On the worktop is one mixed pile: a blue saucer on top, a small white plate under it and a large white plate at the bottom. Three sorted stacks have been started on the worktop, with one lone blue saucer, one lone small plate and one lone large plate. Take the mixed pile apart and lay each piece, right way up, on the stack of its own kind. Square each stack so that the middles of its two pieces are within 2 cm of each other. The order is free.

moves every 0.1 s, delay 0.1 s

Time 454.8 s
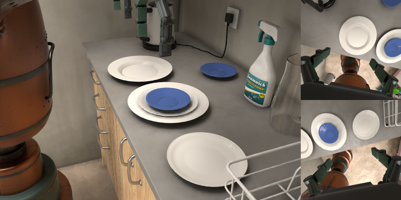C530 R501553410500600500535500406138e460501335 L474561525500600500535500406138e415509587

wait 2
Re500497500 Le500498500
R500501500e499494499 L500501500e499496500
Re499490499 Le499493501
Re499487499 Le499492501
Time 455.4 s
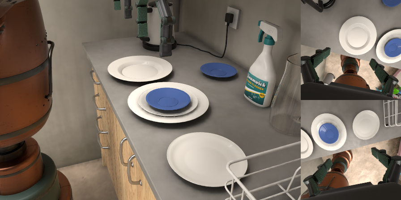C530 R501553410500600500534500406138e460500334 L474561525500600500535500406138e415508587

Re499484498 Le499489501
Re499482498 Le498488501
Re499481498 Le498487501
Re499480499 Le498487501
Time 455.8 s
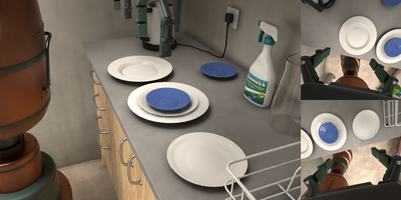C530 R501553410500600500535500406138e460495334 L474562525500600500534500406138e414504587

Re499480499 Le498486501
Re500480499 Le499486501
Re500481499 L499500500e499487501
R499499500e500483499 Le499488501
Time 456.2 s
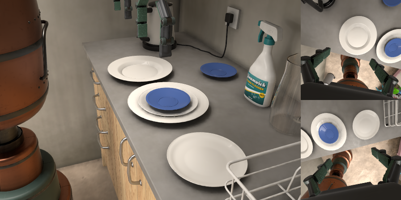C530 R501553410500600500535500406138e460488334 L474562525500600500534500406138e414499588

Re500485499 L499500500e499490500
Re500488499 L500499500e500491500
R500499500 Le500493500
R500499500
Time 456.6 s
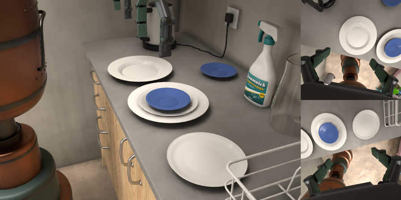C530 R501553410500600500534500406138e460482334 L474562525500600500534500406138e414495588

hold
hold
hold
L502505491497498497460
L506513481493495495460
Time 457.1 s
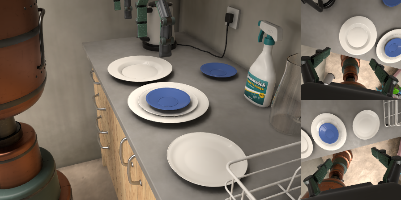C530 R501553410500600500535500406138e460481334 L474562525500600500535500406138e414495588

L509521470489493493460
L512526464487491491460
L513529460486490490460
L513530459485490489460
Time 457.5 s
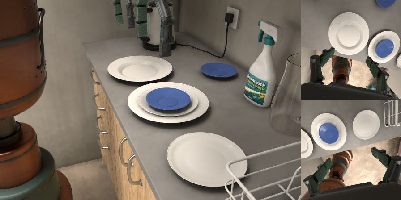C530 R501553410500600500534500406138e460481334 L477568516508599490541487410116e414500588

L514529458485490489460
L514529459484490488460
L514530458484490488460
L513530458484490489460e503531498
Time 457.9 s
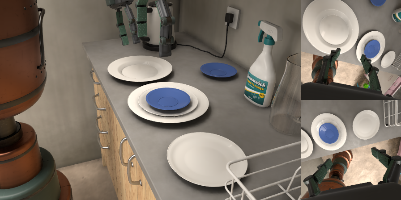C530 R501553410500600500534500406138e460481334 L482580499525593472549463421075e416510588

L513530458485490489460
L514529459485490489463
L514529460485490488500
L513528462485490489500
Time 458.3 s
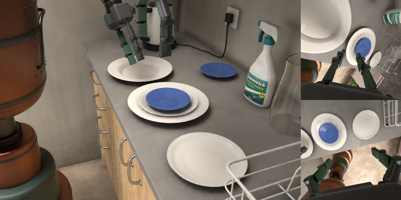C530 R501553410500600500534500406138e460481334 L487590486538584461552446434043e418522586

L513525467486491490500
L513522472488492492500
L514520479490493493500
L514518485492494493500
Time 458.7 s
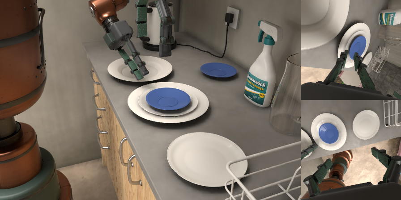C530 R501553410500600500535500406138e460481334 L492600472553570453551429452024e419538582

L510513492495496495500
hold
hold
hold
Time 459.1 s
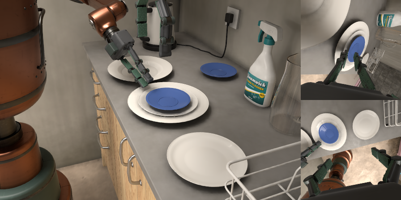C530 R501553410500600500535500406138e460481334 L495604469559564451550423459024e418547579

L504507497
L509514494
L512518491
L513515490
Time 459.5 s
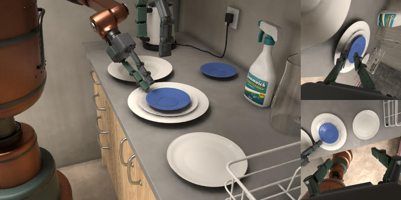C530 R501553410500600500534500406138e460481334 L497607468559564451549423459024e419549578

L511511491499500498500
L510508492498500497500
L508506493496500495500
L507504494495500494476
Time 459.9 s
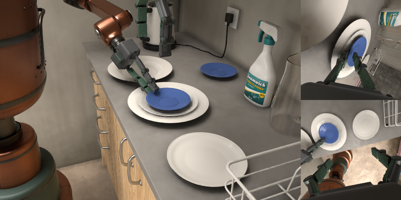C530 R501553410500600500535500406138e460481334 L501611465560562450548422460023e421552574

L503502498494500493500
L499501501493500492500
L497499503493499492500
L496498504494499493500
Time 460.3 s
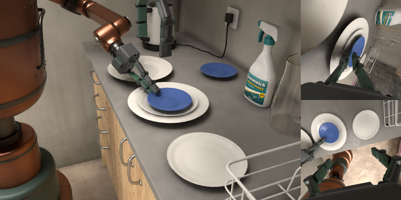C530 R501553410500600500535500406138e460481334 L502612464565553446541415466007e417558574

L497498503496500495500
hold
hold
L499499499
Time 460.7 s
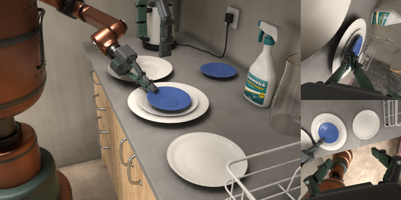C530 R501553410500600500534500406138e460481334 L502611465568547443536412470002e411563575

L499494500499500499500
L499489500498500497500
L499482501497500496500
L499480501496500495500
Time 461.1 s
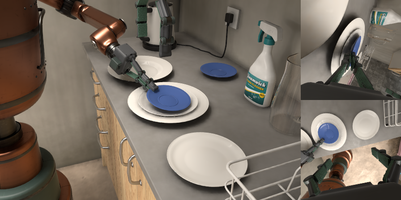C530 R501553410500600500534500406138e460481334 L501610464568546443535411471002e410564576

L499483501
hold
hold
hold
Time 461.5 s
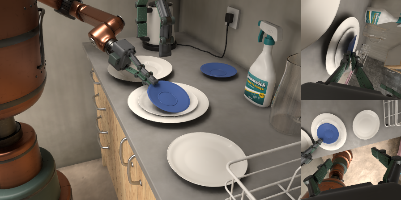C530 R501553410500600500535500406138e460481334 L501604465570541441531409474006e408564577

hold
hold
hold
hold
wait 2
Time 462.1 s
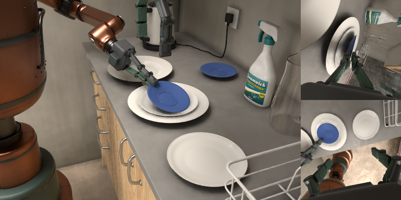C530 R501553410500600500534500406138e460481334 L501604465570541441531409474007e408564577

hold
L501506499501500501500
L503513498502500503500
L503518497503500504500e511496493
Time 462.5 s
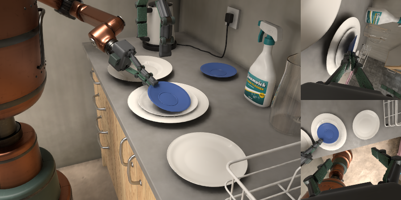C530 R501553410500600500534500406138e460481334 L501605465570541442532409474003e408564577

L503517497504500504518e512494493
L503511497504500505500
L503506498505500506500
L501501499507500509500
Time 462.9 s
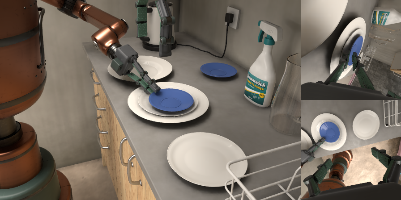C530 R501553410500600500534500406138e460481334 L502611463567548444537413469017e413562574

L500501501510500511500
L501501500506500507500
L503501498501500501476
L501502499496500495500
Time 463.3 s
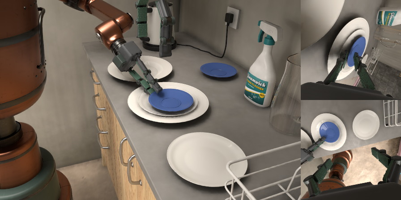C530 R501553410500600500534500406138e460481334 L503611463562559449545419462023e420554572

L499500501494500493500
L496499503493500492500
L496497503494500493500
L496499502496500495500
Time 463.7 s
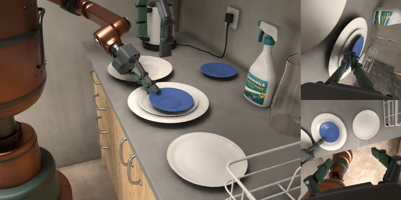C530 R501553410500600500535500406138e460481334 L503611463566550445539414468003e416559573

hold
L500499500
L500499500
L500495500499500498500
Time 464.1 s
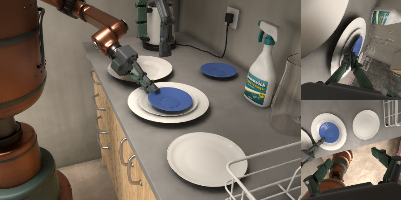C530 R501553410500600500534500406138e460481334 L502611464568547443536412470002e412563574

L499489501498500497500
L498483501496500496500
L498480501496500496500
L499484500
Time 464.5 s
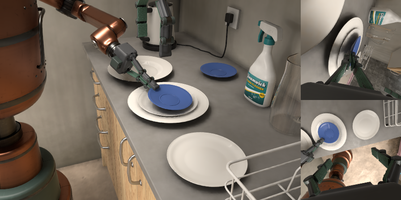C530 R501553410500600500535500406138e460481334 L502607464569543442533410472002e411563575

hold
L500496500
L500498501499500499500
hold
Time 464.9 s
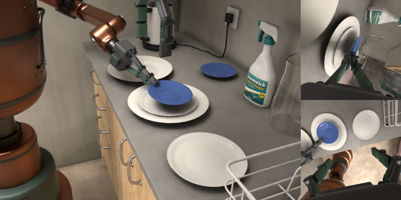C530 R501553410500600500534500406138e460481334 L502604464570541442532409474002e410563576

hold
L508491509500497499500
L517485520500494499500e500494505
L528482532499491499500e500491507
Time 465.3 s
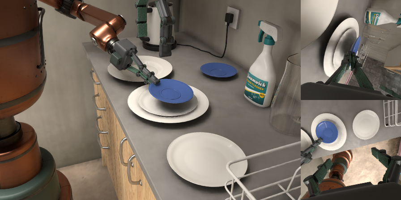C530 R501553410500600500534500406138e460481334 L504603466571541443532409474002e409563576

L534487540499489499500e499492507
L538493544499488498500e498496504
L540498546500488498500e498499502
L540500547499488498500e500501499
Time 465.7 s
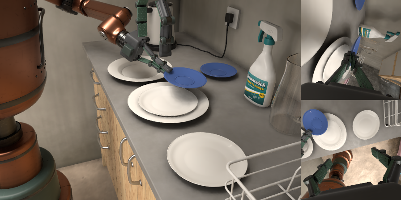C530 R501553410500600500534500406138e460481334 L514599478577540451534408479002e410560579

L540501547499488499500e501501498
L540501547499488499500e503501497
L540501547500488499500
L540501547500488499500
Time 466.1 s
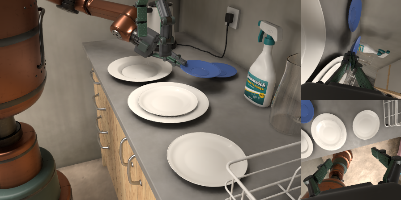C530 R501553410500600500534500406138e460481334 L531599496585539464536408485002e410559579

L540500546500488498500
L539501544500488498500
L535503541500489499500
L529507535500490500500
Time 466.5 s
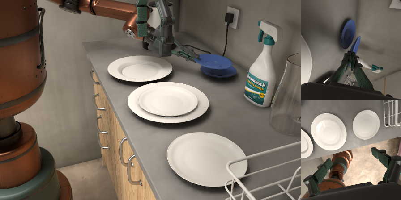C530 R501553410500600500534500406138e460481334 L545600513590538477537407490002e413559576

L522511526500493500500
L514518516500495501500
L507522509500498502500
L502524503500499503500
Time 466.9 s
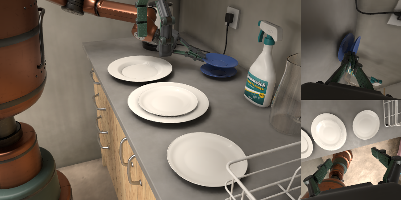C530 R501553410500600500534500406138e460481334 L553605522591539484539408494002e417559573

L500521501501500502500
L500514499
L499506500
L499501500500500500500
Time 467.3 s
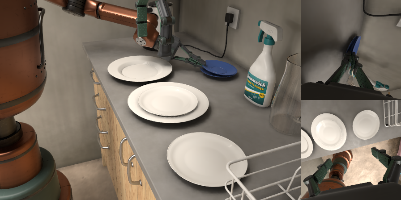C530 R501553410500600500534500406138e460481334 L554612522590542485541409493002e419560570

hold
hold
L503496499501500505516
L505492499502500511500
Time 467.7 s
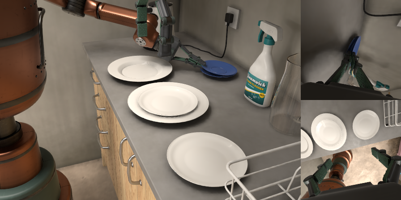C530 R501553410500600500534500406138e460481334 L554612522590542485541409493002e419560570

L506491499502500516500
L504494500503500520500
L502497500504500522500
L501497500504500522500
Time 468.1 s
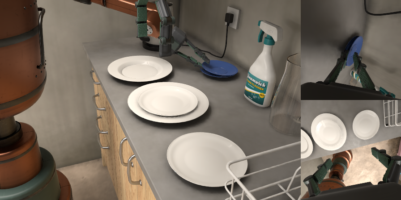C530 R501553410500600500534500406138e460481334 L555610522582556486555417491022e427547569

L496497500503500519500e518476486
L490498501502500515500
L485498502501500510500
L482497503501500507500
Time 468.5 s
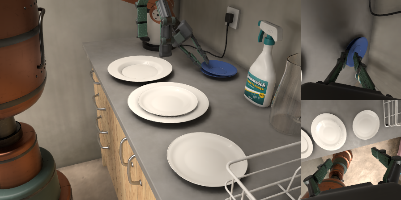C530 R501553410500600500535500406138e460481334 L554609522564576489575435487022e434537565

L482493503501500506500
L484490503501500506500
L490491501
hold
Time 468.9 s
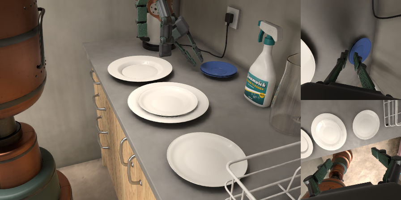C530 R501553410500600500535500406138e460481334 L548607523559580490579440487022e433534568

L499499501
hold
hold
R504508511500504500460 L497484500
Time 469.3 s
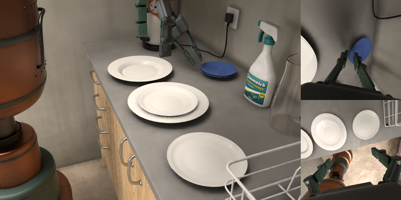C530 R501553410500600500534500406138e460481334 L547606523558581490580441486022e433533568

R508517522500508500460 L494467501
R513527535500512500460 L487451502
R516531542501515500460 L477450504
R518535546501517499460 L462458506
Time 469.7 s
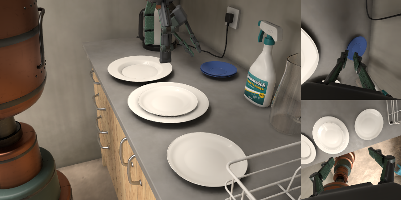C530 R505559418499600500525500403119e466482339 L544595524558581490579441487022e432527572

R518536547501518499460 L449469508
R518537548501518499460e532512543 L440481509
R519536549502517499460e530513546 L437486509
R519537549502517499460 L436489509
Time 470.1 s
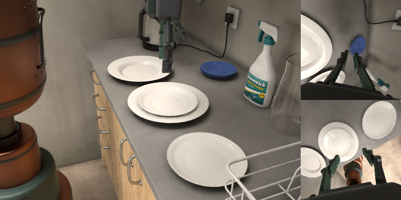C530 R511573435499600501503501400083e479486354 L527583526559580490579440487022e421518584

R519537548502517499460 L435489509
R519537547501518499464 L435489509
R519536548501518498500 L436489509
R519536548501518498500 L439490509
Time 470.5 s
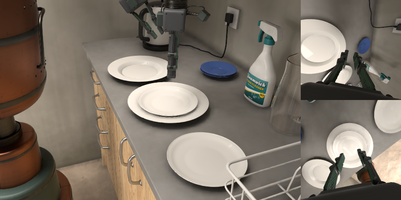C530 R518586452499600501481501402047e489493371 L504579530559580490579440487022e406512595

R519536547502517498500 L444491508
R517536541502516499500 L453492506
R514534534502515499500 L464494504e471486509
R509533522501513499500e504519528 L478497502
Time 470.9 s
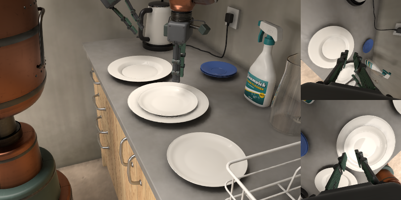C530 R524597467500600502463502407034e494502389 L487576533559580490579440487022e390507602

R505530512501510499500
R503520504501506499500
R501510500501503499500
hold
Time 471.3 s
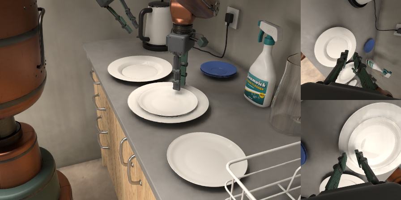C530 R526609473501600503451503413034e495509397 L481575533558581490580441487022e386505603

hold
hold
R500500500
hold
R500501500
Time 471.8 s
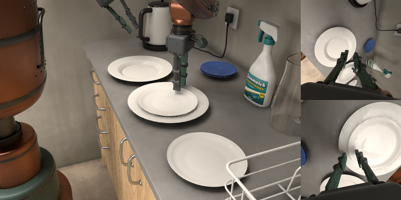C530 R526609473502600503451503413034e495509396 L481575533558581490580441487022e386505603

R500502500
R500503500
R500504500
R500504500
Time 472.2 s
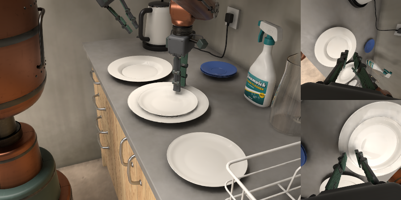C530 R527610473502600503451503413034e495509397 L481575533558581490580441487022e386505603

R499504500
R499504500
R500504499
R500504499
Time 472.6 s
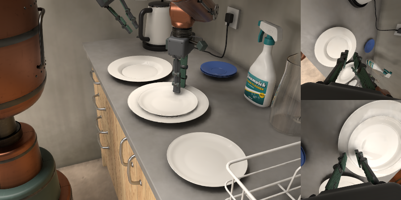C530 R526611473502600503451504413033e495510397 L481575533558581490580441487022e386505603

R500500500
hold
hold
hold
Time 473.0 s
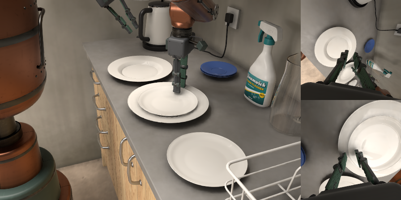C530 R526611473502600503451504413033e495510397 L481575533558581490580441487022e386505603

R500500499
hold
R499500498
R497500495
R495501491
R492501487
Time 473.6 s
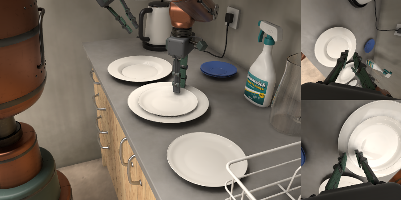C530 R526611472502600503451504413034e495510396 L481575533558581490580441487022e386505603

R490502484
R489503481
R489503480
R489503479
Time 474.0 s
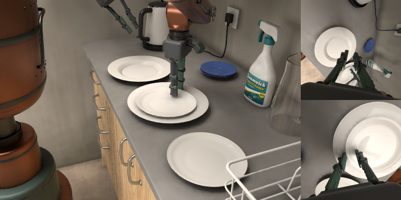C530 R523611468502600503451504413034e495509391 L481575533558581490580441487022e386505603

R489503481
R491502484
R493499489
R497490494
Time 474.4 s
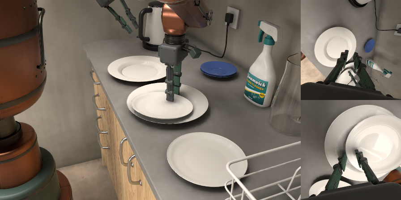C530 R519613461502600503451504413034e494508385 L481575533558581490580441487022e386505603

R499482499
R500483501
R500491501
hold
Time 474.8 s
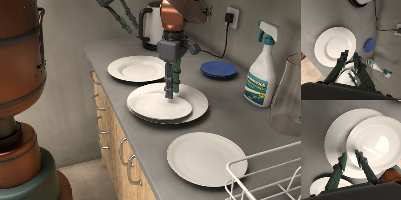C530 R519608459502600503451504413034e493505382 L481575533558581490580441487022e386505603

hold
R500500500
hold
Re500511495 Le500499500
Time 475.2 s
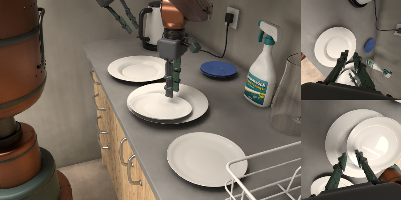C530 R519608459502600503451504413034e493505382 L481575533558581490580441487022e386505603

Re499523489
Re499533488
Re498535489
Re497536490
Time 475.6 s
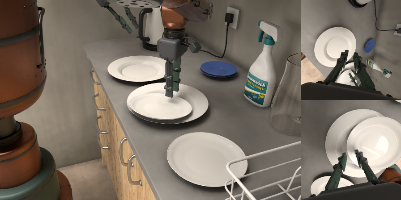C530 R519608459501600503451504413034e493511380 L481575533558581490580441487022e386504603

Re496536491
Re495537493
Re494538495
Re493538497
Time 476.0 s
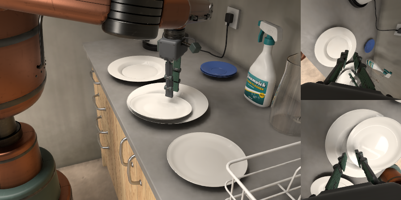C530 R519608459501600503451503413034e492524376 L481575533558581490580441487022e386504603

Re492539499
Re491539501
Re490539503
Re489538505
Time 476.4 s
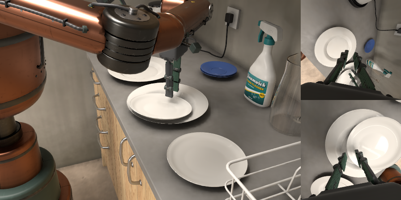C530 R519608459501600503451504413034e489538375 L481575533558581490580441487022e386504603

Re488538507
Re487538509
Re486538512
R499497499500500499491e487532508
